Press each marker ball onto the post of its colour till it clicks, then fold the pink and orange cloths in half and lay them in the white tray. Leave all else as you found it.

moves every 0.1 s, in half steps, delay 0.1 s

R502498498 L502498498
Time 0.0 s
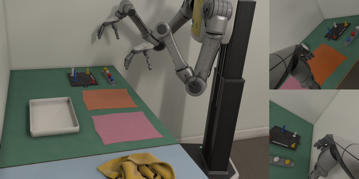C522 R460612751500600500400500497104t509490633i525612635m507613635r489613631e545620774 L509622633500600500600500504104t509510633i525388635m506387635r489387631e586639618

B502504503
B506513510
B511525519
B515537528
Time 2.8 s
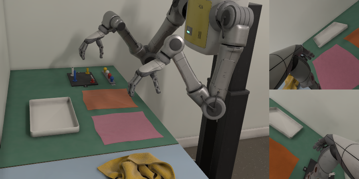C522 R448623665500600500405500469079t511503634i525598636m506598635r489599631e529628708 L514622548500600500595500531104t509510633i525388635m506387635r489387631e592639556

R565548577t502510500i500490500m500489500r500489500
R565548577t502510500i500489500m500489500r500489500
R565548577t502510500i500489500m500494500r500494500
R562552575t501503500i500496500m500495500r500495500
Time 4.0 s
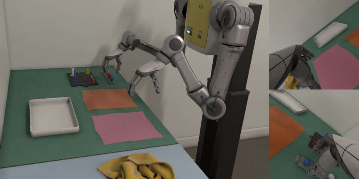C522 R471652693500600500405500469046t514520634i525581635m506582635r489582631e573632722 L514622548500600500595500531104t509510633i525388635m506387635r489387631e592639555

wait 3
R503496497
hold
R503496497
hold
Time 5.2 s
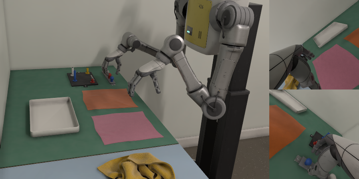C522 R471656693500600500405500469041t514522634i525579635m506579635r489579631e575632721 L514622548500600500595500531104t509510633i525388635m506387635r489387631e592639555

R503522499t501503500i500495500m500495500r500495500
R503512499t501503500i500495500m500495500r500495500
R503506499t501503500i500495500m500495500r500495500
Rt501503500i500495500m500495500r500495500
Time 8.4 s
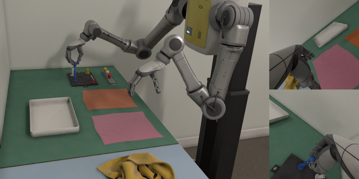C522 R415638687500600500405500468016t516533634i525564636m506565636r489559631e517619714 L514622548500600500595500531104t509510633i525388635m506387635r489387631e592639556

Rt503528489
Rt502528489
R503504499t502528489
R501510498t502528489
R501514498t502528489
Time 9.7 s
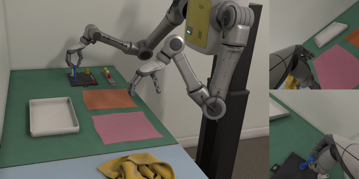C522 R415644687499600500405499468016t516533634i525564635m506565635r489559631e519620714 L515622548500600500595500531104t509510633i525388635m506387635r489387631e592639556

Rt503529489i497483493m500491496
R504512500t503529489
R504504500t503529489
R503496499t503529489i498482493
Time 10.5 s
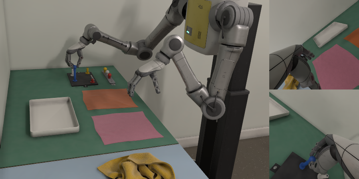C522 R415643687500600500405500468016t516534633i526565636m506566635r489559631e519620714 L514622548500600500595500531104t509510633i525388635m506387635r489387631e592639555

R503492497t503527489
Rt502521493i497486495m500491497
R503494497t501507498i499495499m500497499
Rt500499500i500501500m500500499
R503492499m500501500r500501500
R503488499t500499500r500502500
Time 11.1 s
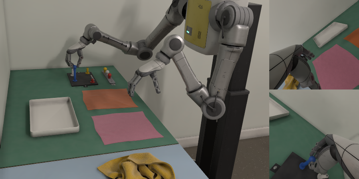C522 R415643687500600500405500468019t516532634i526566636m506568636r489559631e519620714 L514622548500600500595500531104t509510633i525388635m506387635r489387631e592639555

R504472500i500501500m500501500
R509458504t500497500i500503500m500503500r500504500
R529454519t499494500i500508500m500507499r500509500
R550464536t499491500i499511499m500509499r500513500
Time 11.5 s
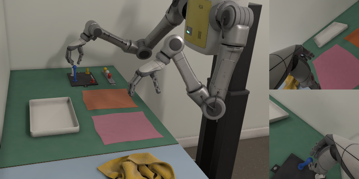C522 R417636688500600500405500468024t515530634i526569636m506571636r489564631e519619716 L514622548500600500595500531104t509510633i525388635m506387635r489387631e592639555

R570488551t498489500i499512499m500510499r500516500
R582510558t499492500i499509500m500508500r500514500e573520537
R586522559t499496500
R586524559
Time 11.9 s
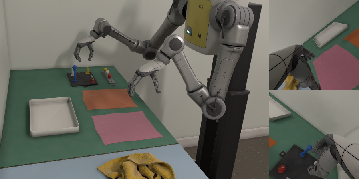C522 R432636700499600500405499468046t514520634i525582635m507581635r489581631e533623724 L514622548500600500595500531104t509510633i525388635m506387635r489387631e592639556

R585526561
R585524561
R585524561
R582526558
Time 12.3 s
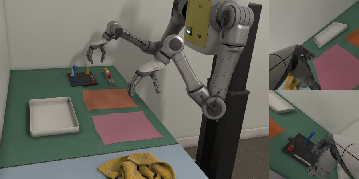C522 R450642712499600500405499468046t514519634i525582636m507582635r489582631e553624732 L514622548500600500595500531104t509510633i525388635m506387635r489387631e592639556

R571530549e579504513
R554536537
R532536522
R516532509
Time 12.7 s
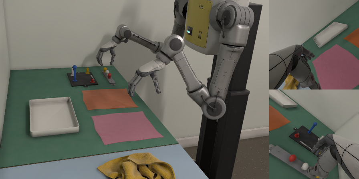C522 R461649721500600500405500468046t514519634i525582636m507582635r489582631e567625734 L515622548500600500595500531104t509510633i525388635m506387635r489387631e592639555

R506518500
R503506499
hold
hold
R503514499t500502501i500498500m500498500r500498500
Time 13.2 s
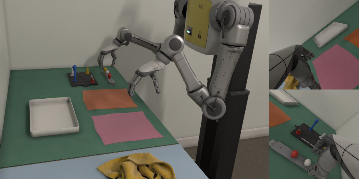C522 R461652721500600500405500468046t514519634i525582636m507582635r489582631e568625733 L514622548500600500595500531104t509510633i525388635m506387635r489387631e592639555

R500530500t501505501i500495500m500495500r500495500
R500536500i500495500r500495500
R501528498t501505500i500494500m500495500r500495500
R503520499t501505500i500494500m500495500r500495500
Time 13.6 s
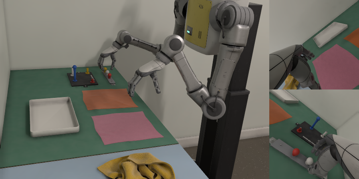C522 R461658721500600500405500468037t514524635i525577636m506577635r489577631e569626732 L514622548500600500595500531104t509510633i525388635m506387635r489387631e592639555

R503512499t501505500i500494500m500495500r500495500
Rt501505500i500494500m500495500r500495500
R503500499t501505500i500494500m500495500r500495500
R503498499t501505500i500494500m500495500r500495500
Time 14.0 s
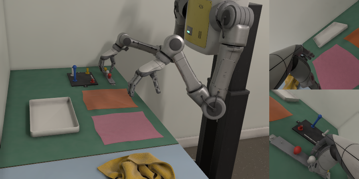C522 R461660721500600500405500468025t515529635i525570636m506571635r489571631e569627731 L514622548500600500595500531104t509510633i525388635m506387635r489387631e592639555

Rt501505500i500494500m500495500r500495500
Rt500500499i500499500m500495500r500495500
Rt500500499m500495500r500495500
Rt501509498i499494498m500499499r500494500
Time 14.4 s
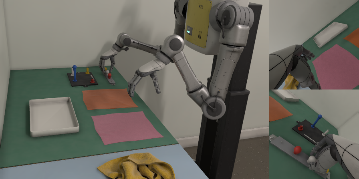C522 R461660721500600500405500468020t515530635i525567636m506566636r489565631e569627731 L514622548500600500595500531104t509510633i525388635m506387635r489387631e592639555

Rt502521494i498488496m500497498
R503496499t503527492i498485495m500496497
R503486499t502524492m500494497
R503472499t502523492i498484495
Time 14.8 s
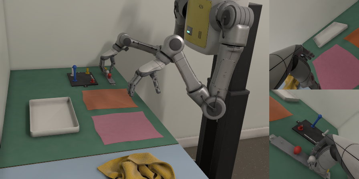C522 R461660721500600500405500468017t516534634i525567636m507567635r489560631e569627731 L514622548500600500595500531104t509510633i525388635m506387635r489387631e592639555

R501454498t502523492m500493497
R494440498t502524492i497483494
R473432493t502524492
R446432489t502525491m499492497e425488508
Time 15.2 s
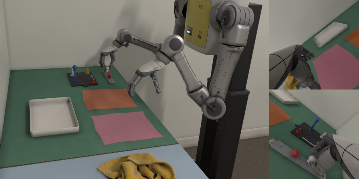C522 R460650721500600500405500468017t516534634i525567636m507567635r489560631e565624735 L514622548500600500595500531104t509510633i525388635m506387635r489387631e592639555

R422450485t502525491i498482493
R409472479t502526491
R404484480t503528490i497481493
R404484480t503531488i496480492m500492496
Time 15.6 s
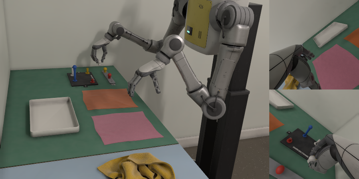C522 R443642718501600500405501468016t516534634i526566636m506566635r489560631e545621733 L514622548500600500595500531104t509510633i525388635m506387635r489387631e592639555

R404484480t503531488
R404484480t503530488
R404486480t503530488
R411488480t503530488i497479492
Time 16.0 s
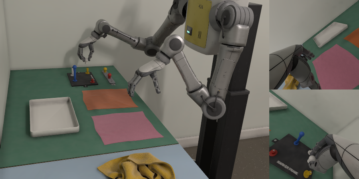C522 R423639714501600500405501468016t516534634i525567636m506566635r489560631e525616729 L514622548500600500595500531104t509510633i525388635m506387635r489387631e592639555

R425498482t503530488
R444506488t503530488
R468514493t503530488
R488516497t502530488
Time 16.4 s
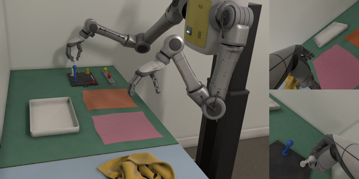C522 R408640711501600500405501468016t516534634i526566636m506566635r489560631e514611724 L514622548500600500595500531104t509510633i525388635m506387635r489387631e592639555

Rt502530488
Rt502530488
Rt502530488
Rt502530488
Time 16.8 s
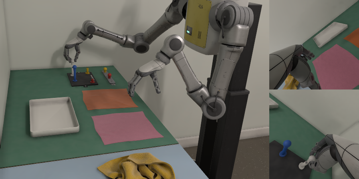C522 R407642711500600500405500468016t516534634i526566636m506566635r489560631e515612724 L514622548500600500595500531104t509510633i525388635m506387635r489387631e592639555

R503500499t502530488
R503506499t502530488
R504512500t502530488
R504514500t502530488i496479491m500492497e501508487
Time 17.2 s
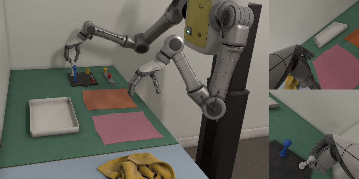C522 R407643711500600500405500468016t516534634i526566636m506566635r489560631e515612724 L514622548500600500595500531104t509510633i525388635m506387635r489387631e592639556

R503514499t502530488e501508487
R502514496t502530488
R503512499t502530488
R503512499t502530488
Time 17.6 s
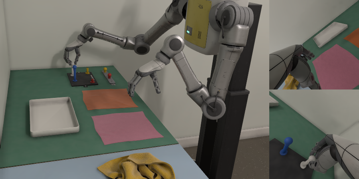C522 R407647711500600500405500468016t516534634i526567636m506566635r489560631e515614722 L514622548500600500595500531104t509510633i525388635m506387635r489387631e592639555

R503512499t502530488
R503516499t502530488
R503520499t502530488
R503522499t502530488
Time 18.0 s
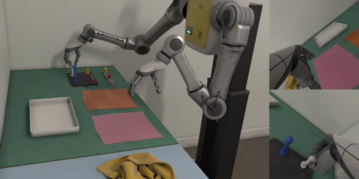C522 R407647711499600500405499468016t516534634i526566636m506566635r489560631e515614722 L515622548500600500595500531104t509510633i525388635m506387635r489387631e592639556

R504518500t502530488
R504512500t503531487i497481493
R504504500t503531487
R504496500t503531488i496480493
R503492499t503530488
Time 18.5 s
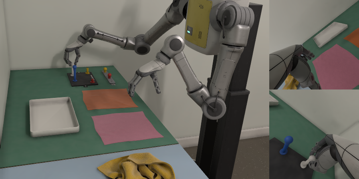C522 R407647711500600500405500468016t516535634i527567636m506566635r489560631e515614722 L514622548500600500595500531104t509510633i525388635m506387635r489387631e592639555

R503492497t503530487i496479492
Rt503530488
Rt503530488
Rt503530488m500491496
Rt502523491i497484494m500493497
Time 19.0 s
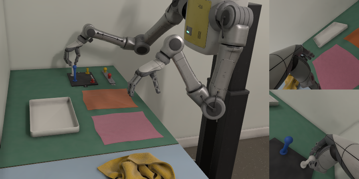C522 R407647711500600500405500468017t516534634i527567636m507567635r489560631e516614722 L514622548500600500595500531104t509510633i525388635m506387635r489387631e592639555

Rt501508498i499495498m500498499
Rt500499500i500501500m500501500
R504492500r500501500
R504486500i500501500m500501500r500502500
R504472500t500499500
R508458501t500497500i500503500m500503500r500504500
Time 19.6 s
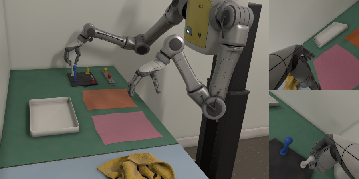C522 R407644711500600500405500468019t516533634i527569636m507568635r489562631e515613723 L514622548500600500595500531104t509510633i525388635m506387635r489387631e592639555

R528454512t499494500i499507500m500506500r500509500
R551460523t499492500i499508499m500509500r500513500
R574482535t498491500i499509499m500511500
R587502541t499492500i499508500m500509500r500512500
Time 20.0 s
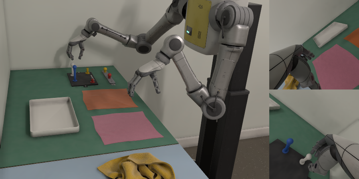C522 R416637715499600500405499468036t514525634i526577635m507577635r489574631e522614729 L514622548500600500595500531104t509510633i525388635m506387635r489387631e592639556

R593516543i499505500m500505500r500509500
R591518542m500501500
R592518545
R592518545e586516523
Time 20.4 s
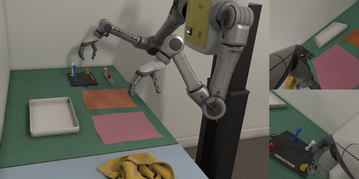C522 R434641724499600500405499468045t514520634i525582635m507582635r489582631e540618736 L514622548500600500595500531104t509510633i525388635m506387635r489387631e592639555

R592518545
R589520541
R576526536
R559534529
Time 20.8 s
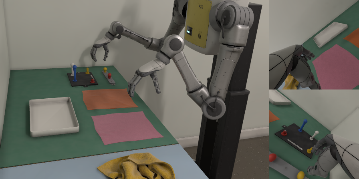C522 R452645733499600500405499468045t514520634i525582635m507582635r489583631e558620740 L515622548500600500595500531104t509510633i525388635m506387635r489387631e592639555

R535536515
R517530505
R506516500
hold
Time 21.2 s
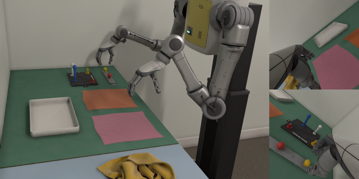C522 R456652735500600500405500468045t514520634i525582635m507582635r489583631e564621739 L514622548500600500595500531104t509510633i525388635m506387635r489387631e592639555

R503498499
hold
R503500499t500503500i500498500m500498500r500498500
R503514499t501506500i500495500m500495500r500495500
R503530499i500495500m500495500r500495500
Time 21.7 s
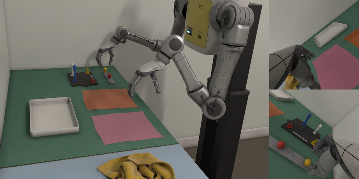C522 R457653735500600500405500468041t514523634i525580635m507580635r489581631e564621739 L514622548500600500595500531104t509510633i525388635m506387635r489387631e592639555

R503534499t501505500i500495500m500495500r500495500
R503530499t501504500i500495500m500495500r500495500
R503520499t501504500i500495500m500495500r500495500
R502512501t501504500i500495500m500495500r500495500
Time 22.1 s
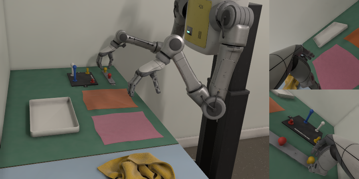C522 R457660735500600500405500468029t515528634i525573635m507573635r489574631e565623737 L514622548500600500595500531104t509510633i525388635m506387635r489387631e592639555

R500504500t501504500i500495500m500495500r500495500
R501500498t501504500i500495500m500495500r500495500
Rt501504500i500495500m500495500r500495500
Rt500499500i500499500m500495500r500495500
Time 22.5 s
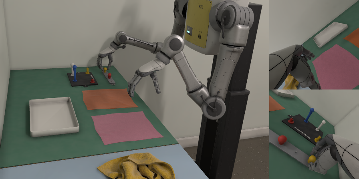C522 R456660735500600500405500468020t515532634i525568636m507568636r489568631e565623737 L514622548500600500595500531104t509510633i525388635m506387635r489387631e592639555

Rt500506499i500496499m500498499r500494500
Rt502518495i499491497m500496498
Rt503529490i498485495m500494497
Rt502522492i498488496m500494497
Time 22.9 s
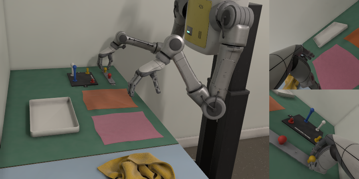C522 R456660735500600500405500468017t516534634i525567636m507567636r489562631e565623737 L514622548500600500595500531104t509510633i525388635m506387635r489387631e592639555

R503496499t502522492i498486495m499492497r500498500
R503484499t502522493i498485495
R501468498t502523492m500491497
R497450497t502523492i498484495e486494507
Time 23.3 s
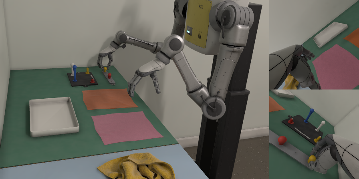C522 R456658735500600500405500468017t516534634i525567636m506567636r489561631e565622737 L514622548500600500595500531104t509510633i525388635m506387635r489387631e592639555

R486436492t502524491
R456436480t502525491i497484494
R426446469t502526490i497483494m499490496
R409462464t502527490
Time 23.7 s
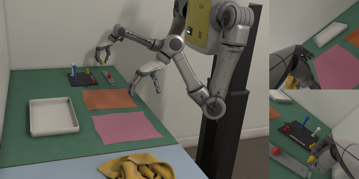C522 R448646732500600500405500468017t516534634i525567636m507567636r489560631e554620739 L515622548500600500595500531104t509510633i525388635m506387635r489387631e592639555

R407474463t503528489i498482493
R421488467t503530488i497481492m500490495
R440500473t503529488
R468510484t503529488i496482493
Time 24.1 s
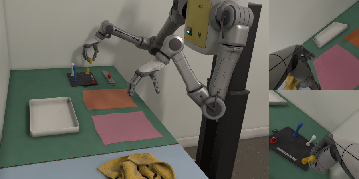C522 R430644725501600500405501468016t516534634i525567635m506566635r489560631e537617735 L514622548500600500595500531104t509510633i525388635m506387635r489387631e592639555

R488514493t503529488
R499510497t503529488i497481493
Rt503529489
Rt503529489
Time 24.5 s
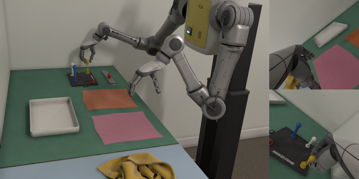C522 R428646725500600500405500468016t516535634i525567636m507567635r489560631e536618734 L514622548500600500595500531104t509510633i525388635m506387635r489387631e592639555

Rt502529489
R503500499t502529489
R504506500t502529489
R504512500t502529488
R504514500t502529488
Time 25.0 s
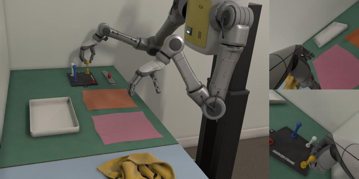C522 R429648725500600500405500468016t516534634i525567636m507567635r489560631e536618734 L514622548500600500595500531104t509510633i525388635m506387635r489387631e592639555

R503514499t502529488e501508487
R503514499t502529489
R503512499t502529489
R503512499t502529489
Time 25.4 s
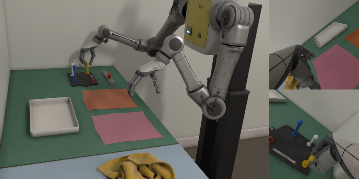C522 R429651725500600500405500468016t516535634i525567636m507567635r489560631e537619732 L514622548500600500595500531104t509510633i525388635m506387635r489387631e592639555

R503512499t502529489
R503516499t502529488
R503522499t502529488
Rt502529488m500490496
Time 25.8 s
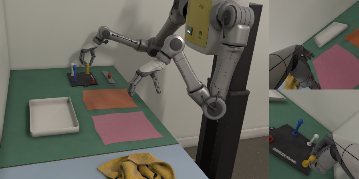C522 R429652725499600500405499468016t516534634i525567636m506566635r489560631e537620732 L515622548500600500595500531104t509510633i525388635m506387635r489387631e592639555

Rt503530488i498482493
R504512500t503530488
R504504500t503530488
R503496499t503530488
R503492497t503530488
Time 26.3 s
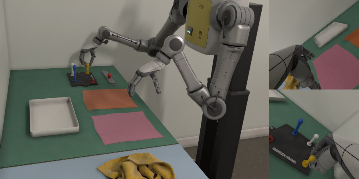C522 R429651725500600500405500468016t516534634i526567635m507566635r489560631e537619732 L514622548500600500595500531104t509510633i525388635m506387635r489387631e592639555

R503492497t503530488
R505492498t503530488m499490496
Rt503530488
Rt503529488
Rt502522492i498486495m500492497
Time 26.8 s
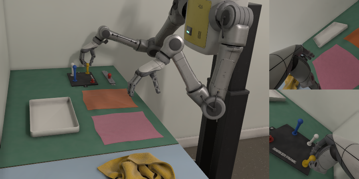C522 R429651725500600500405500468017t516535634i526567636m506567635r489560631e537619732 L514622548500600500595500531104t509510633i525388635m506387635r489387631e592639555

R503494499t501508498i499495499m500497499
Rt500499500i500501500m501500500
R503492497m500501500r500501500
R503486497t500499500i500501500r500502500
R503468497m500501500
R510452496t500497500i500503500m500502500r500504500
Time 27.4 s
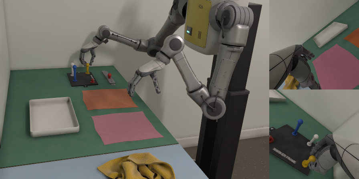C522 R429649725500600500405500468020t516533634i526569636m506569636r489562631e536619733 L514622548500600500595500531104t509510633i525388635m506387635r489387631e592639555

R535452484t499494500i500506500m500506500r500508500
R565464469t499491500i499509500m500509500r500510500
R589486459t498490500i499510499m500511499r500513500
R600504453500500500500t499492500i499507500r500511500
